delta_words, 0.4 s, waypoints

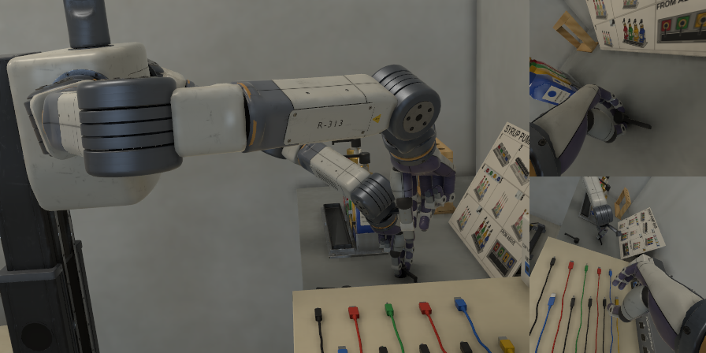R 186 313 825, 0 100 -1, 45 1 89, 35, tips 14 21 124, 24 72 125, 6 72 125, -10 40 66, -22 39 60. L 251 566 1249, 0 100 0, -50 0 -87, 18, tips 15 -30 124, 25 -62 125, 6 -63 125, -10 -40 59, -21 -39 54. Base. Camera 587, -2 26 97, 100 9 0

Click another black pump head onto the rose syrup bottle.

R right 0t500499500m500500500r500500500l501500499 L up 22 cw 3 close 14t501481494i498510497m500509496r500498497l500499498 B500500500
